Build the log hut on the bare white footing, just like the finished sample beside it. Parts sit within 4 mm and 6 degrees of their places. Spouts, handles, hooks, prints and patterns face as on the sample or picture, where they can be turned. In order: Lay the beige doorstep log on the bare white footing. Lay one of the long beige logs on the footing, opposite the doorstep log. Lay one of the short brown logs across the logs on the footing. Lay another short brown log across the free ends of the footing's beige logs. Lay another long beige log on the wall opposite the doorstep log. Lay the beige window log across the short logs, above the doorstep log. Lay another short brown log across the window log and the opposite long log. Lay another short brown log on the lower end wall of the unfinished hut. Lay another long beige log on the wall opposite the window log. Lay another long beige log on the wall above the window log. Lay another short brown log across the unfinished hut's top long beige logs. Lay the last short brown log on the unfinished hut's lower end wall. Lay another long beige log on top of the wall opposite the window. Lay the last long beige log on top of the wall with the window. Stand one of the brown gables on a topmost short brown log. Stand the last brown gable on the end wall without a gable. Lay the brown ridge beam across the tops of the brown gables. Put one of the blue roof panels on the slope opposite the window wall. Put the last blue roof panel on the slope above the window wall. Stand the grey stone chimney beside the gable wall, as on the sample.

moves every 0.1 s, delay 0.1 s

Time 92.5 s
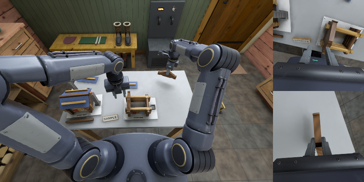C557 R556650384500600501547499588016e566558316 L472626322502600494596499529037e430534270

R476484464499519500500 L459492488496480499500
R477485464500519501500 L460494488496480499500
R477486464500519501500 L460496488496481499500
R477488465499518500500 L461498488497482498500
R477489465499518500500 L460499488497481498500
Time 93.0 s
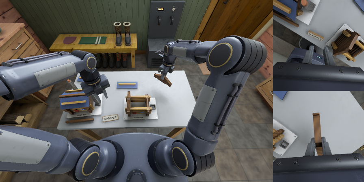C557 R545644367500600500572500569016e562545302 L452624317508599490581499559026e422534256

R477489465500518500500 L461500488497481498500
R478490465500519500500e490484476 L461502489497481498500
R477491465499519500500 L461504489497481497500
R477492465499518500500 L461506489498481497500
R477493464500519500500 L461507489498480497500
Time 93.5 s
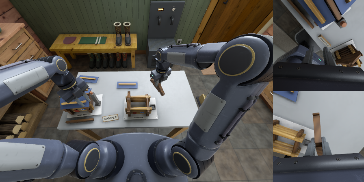C557 R532639349500600500591500541016e558537289 L431626311518598489555499584026e421534247

R478495465500519500500 L462508490498481497500
R478497465500518501500 L461510490498481497500
R478500466500517501500 L460514490498481497500
R480503470500516500500 L461516490499481497500
R487507479499512500500 L462520491500481497500
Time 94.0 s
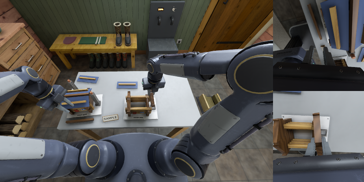C557 R519639330500600500600500507016e556533279 L407634305529596495517500598026e421534250

R493509487499507500500 L461525490500481497500
R497506495 L464532491500483497500
L467540492500484497500
L476545494500488498500
L485544495500492499500
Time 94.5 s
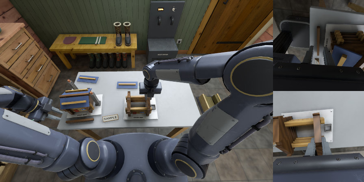C557 R518641328500600500600500503016e554533279 L391655301534594503490500599026e415539269

L493535497
L499522499
L501510499
L501502499
hold
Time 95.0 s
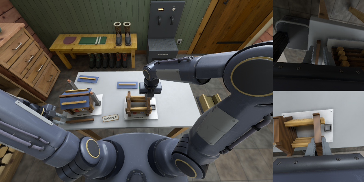C557 R518641328500600500600500503016e554533279 L389663301534594504488500599026e410544278

hold
hold
hold
R503500499 L502499500
hold
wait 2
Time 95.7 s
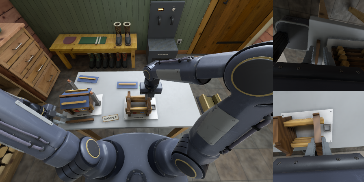C557 R519641328500600499600500503016e555533279 L390663301534594504488500599026e410544278

R500503499 L500506499
R500507499 L500513499
R501509499 L501517499
R501508499 L501516499
R501506499 L501512499
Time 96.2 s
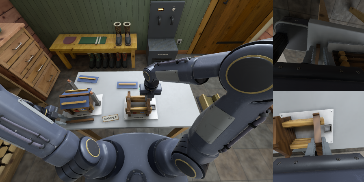C557 R519645328500600500600500503016e553534281 L390671301534594504488500599026e407548282

R501503499 L500507499
hold
hold
R501500499500500501521 L501499500500500500474
hold
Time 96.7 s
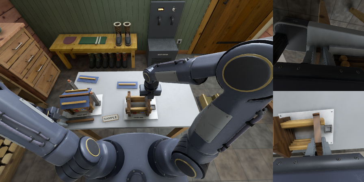C557 R519646328500600500600500503016e553534282 L390672301534594504488500599026e406549283

hold
L501499499
hold
hold
R501498500 L501498499
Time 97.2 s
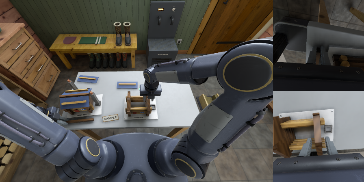C557 R519646328500600499600500503037e553534282 L390672301534594504488500599011e406549283

R501492499 L501492499
R502486498501498500500 L502484500
R506480497501493500500 L505471500
R509477496500488500500 L509461501
R512481495500484500500 L517457504
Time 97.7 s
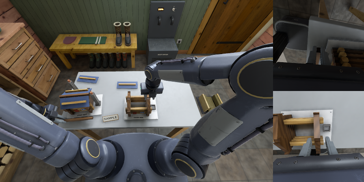C557 R521638327500600500599500513037e559532276 L392660302534594504488500599011e412542275

R513487494500482500500 L526458507500501500500
R514490494500481500500 L535461509
R513493494500482500493 L539467509500501499500
R513495494500482500500 L544472511500502499500
R513497493500482500500 L545477512
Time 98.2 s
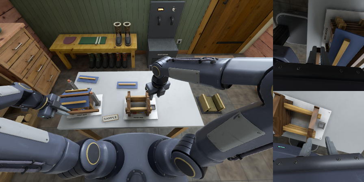C557 R527633324500600500589500545033e566532271 L410642307534594503490500600011e421534255

R514497493500481500500 L548481512500501500500
R514498493500481500500 L550484512500501500500
R513499494500482500500 L550487513500501499500
R513500494500482500500 L551489513500502499500
R513501494500481499500 L550492513
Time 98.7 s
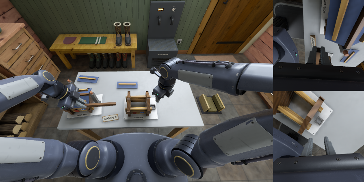C557 R535633321500600500566501575030e572533266 L439633315534594502493500600011e421534248

R513501494500481499500 L551494513
R513501494500482500500 L551496513500501499500
R513502494500482500500 L550497513501502499500
R513503494500481500500 L552499514501502499500
R513504494500481500500 L551501513
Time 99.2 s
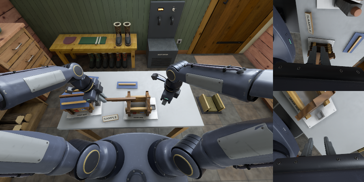C557 R542634318500600500535500594030e575533262 L466632322534594501496500600011e423534258

R513504493500482500500 L548503513500501500500
R513504493500482500500 L542505512500502500500
R512505494500482500500 L530506508
R511506495500484500500 L517506504
R508506496501489500500 L507503501
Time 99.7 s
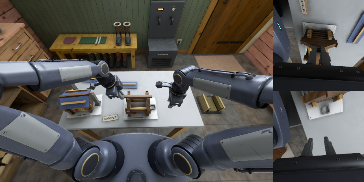C557 R548637316500600499506501600030e578534258 L482635327534594500498501600011e430534272

R505506496500493500500 L502501500
hold
R500501499500499500500
hold
hold
hold
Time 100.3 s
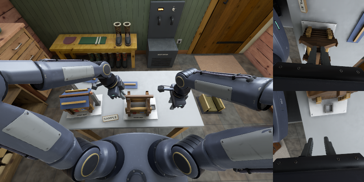C557 R549638315500600500500500600030e578534259 L483635327534594500498500600011e430534273

hold
R499499499 L499499499
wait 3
L499503499501500500500
L499507499502499500500
L499509498
L500508499
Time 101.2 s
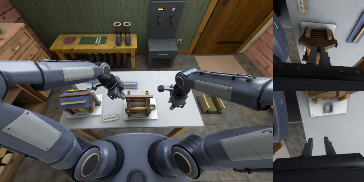C557 R549638315500600500500500600030e578534259 L482637327534594502497499600011e430534273

L500505499
L500503499
hold
hold
L500500499
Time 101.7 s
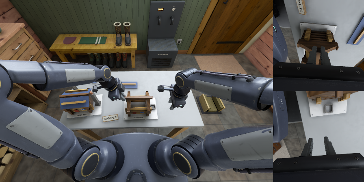C557 R549638315500600500500500600030e578534259 L482640327534594502497499600011e430535274

hold
hold
L500500499
hold
L500501499
L500500499500500500519
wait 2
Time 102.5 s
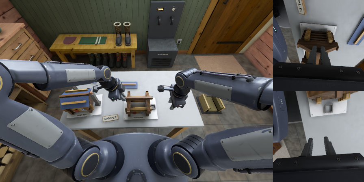C557 R549638315500600500500500600030e578534259 L483640327534594502497499600011e431535275

hold
hold
hold
hold
L499493499
L497486501
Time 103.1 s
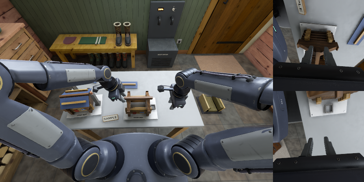C557 R549638315500600500500500600030e578534259 L482640327534594502497499600030e430534274

L487485509500501501500
L476488518500502503500
L464496527500502504500
L458503532500502505500
L455508534500502506500
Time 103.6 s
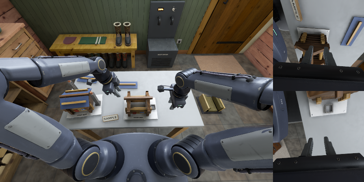C557 R549638315500600500500500600030e578534259 L468635338529596501500499600030e429536276

L455511534500502506500
L456512534500502505500
L456513533500502505500
L456515533501502506500
L456516533501502506500
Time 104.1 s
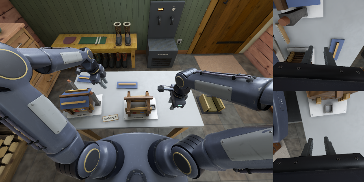C557 R549638315500600500500500600030e578534258 L446641355520598499504500600030e428542291

L457516533501502506500
L457517533500502506500
L456518534500502506500
L458518533501502505500
L458518532501502505500
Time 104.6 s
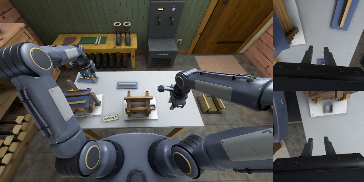C557 R549638315500600500500500600030e578534258 L423651373510599499508501600030e425555308

L457519532501502505500
L459520531501502505500
L464520528501502505500
L474517521501502504500
L485511512
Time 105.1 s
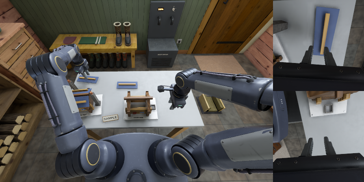C557 R549638315500600500500500600030e578534258 L402662389502600499511501599030e421575321

L494504505501500501500
L498501501
hold
hold
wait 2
L502498499
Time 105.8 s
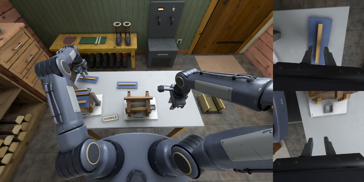C557 R549638315500600500500500600030e578534258 L399664392500600500512500599030e420577322

hold
hold
hold
L500506499
L499512499
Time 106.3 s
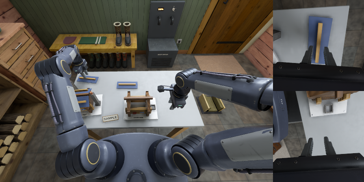C557 R549638315500600500500500600030e578534258 L399665392500600500512500599030e420578322

L499515499
L500513499
L501510499
L501505499
L500502499
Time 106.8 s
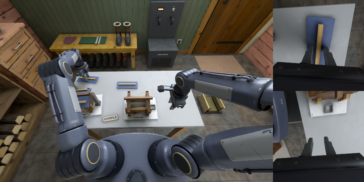C557 R549638315500600500500500600030e578534258 L399671392500600500512500599030e420581323

hold
hold
L500499499500500501470
hold
hold
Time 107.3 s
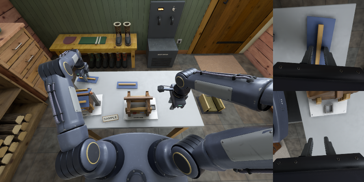C557 R549638315500600500500500600030e578534258 L399672392500600500512500599030e420581323

hold
hold
hold
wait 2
L501498499
L504492498
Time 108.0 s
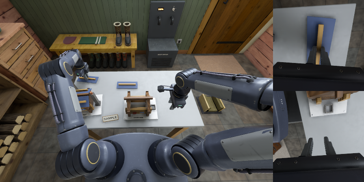C557 R549638315500600500500500600030e578534258 L399672392500600500512500599011e420581323

L508485495499500500500
L519479489497499500500
L531475483496499500500
L540475479495499501500
L544477476493498501500e519474489
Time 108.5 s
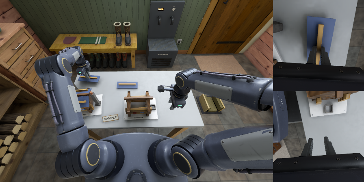C557 R549638315500600500500500600030e578534258 L409663387499600496511504599011e427569319

L546479474492498500500
L546481474493498500500
L548482474493498500500
L547483474493498501500
L546485475493498500500
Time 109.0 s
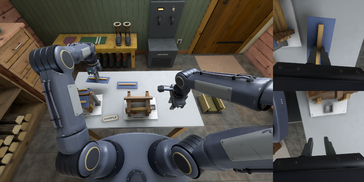C557 R549638315500600500500500600030e578534258 L434652373499599483507517598011e437557313

L548485474493498500500
L547485474493498500500
L549485474493498500500
L547487474493498500500
L548488474493498500500
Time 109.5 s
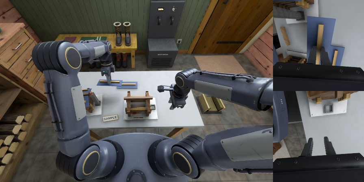C557 R549638315500600500500500600030e578534258 L460645360499596470503530595011e448552309

L548488474493498500500
L547488474493498500500
L548489474493498500500
L548490474493498499500
L546492475493498499500
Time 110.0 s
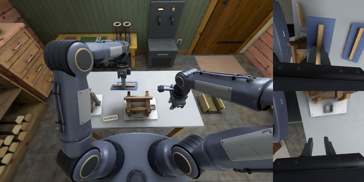C557 R549638315500600500500500600030e578534258 L488639345500590457499543590011e459550306

L542493477493498500500
L531497483495499500500
L519501489
L508501495499499499500
hold
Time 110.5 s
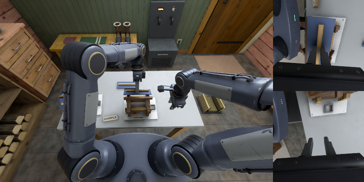C557 R549638315500600500500500600030e578534258 L503637337501587451498549587011e466551306

hold
L499499499
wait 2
L499500499
L498500499
hold
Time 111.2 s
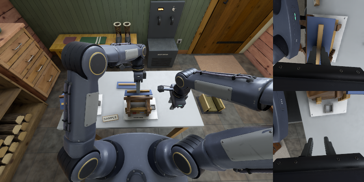C557 R549638315500600500500500600030e578534258 L503638337501587450498550587011e465551307

hold
hold
L499504499
L499508499
L499510499
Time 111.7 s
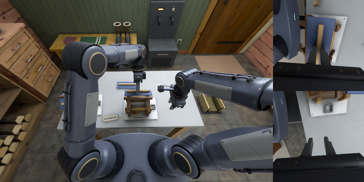C557 R549638315500600500500500600030e578534258 L502640337501587450498550587011e466552307

L499509499
L499507499
L500504499500500500514
hold
hold
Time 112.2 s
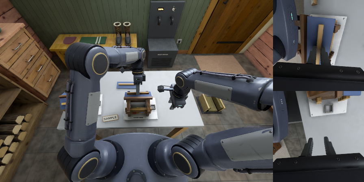C557 R549638315500600500500500600030e578534258 L503643337501587450497550587025e466553308

hold
R499498499 L499498500
R498493500 L499492503
R494487504 L498486506
R485484513 L493486506501501500500
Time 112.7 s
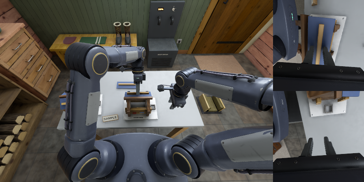C557 R548636316500600500500500600030e578534258 L502640339501587450498550587025e466553308

R475485522 L485489504502502500500e488495497
R467490529 L470490505504503500500
R463496532 L456490506506504500500
R460502534 L447490508507504500500
R461506534e465504540 L443492509507505500515
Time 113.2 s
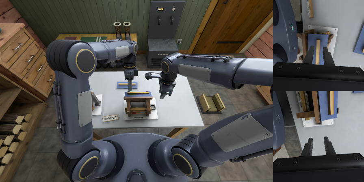C557 R529632333500600499500501600030e567533274 L482634343498591459503541591025e455547303

R462509535 L442493509507505500500
R462510535 L443494509507505500500
R463512533 L444495509508505500500
R464514532 L445496509508505499500
R464516532 L444496509507505499500
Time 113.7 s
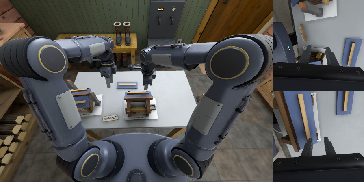C557 R509639351500600499500501600030e549539294 L451632348497596472513528595040e441542295

R465518532 L445497509507505499500
R466520533 L444497509507505500500
R467521532 L444497509507505500500
R468524530 L445497510508505499500
R469526528 L445498509508505498500
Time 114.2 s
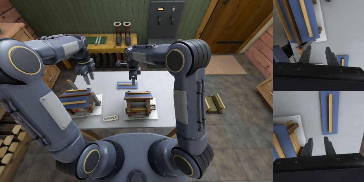C557 R490651369500600499500501600030e532554311 L421631353497599486522515596040e430541290

R474529525 L446498508507505499500
R479531521 L445499509507505499500
R488525512 L448500509507505498500
R495516505 L453502508507505498500
R499507501 L466503505505504499500
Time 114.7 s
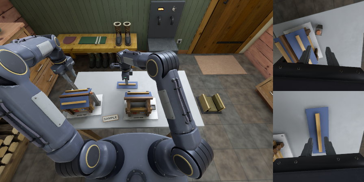C557 R482664376500600499500501600030e523569320 L393631358500600498531502595040e420545290

R501502500 L480504503503502500500
L492502501
L498500500
hold
hold
hold
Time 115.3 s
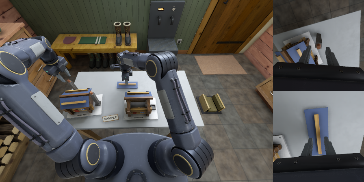C557 R482664376500600500500500600030e523569320 L389633359500600500532500595040e418546291

hold
L502498499
R502499499 L503498499
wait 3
R501505499
R501511499
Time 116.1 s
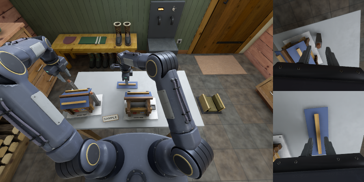C557 R482664376500600500500500600030e523569320 L390632359500600500532500595040e418546291

R501514499
R500513499
R500510499
R501506499
hold
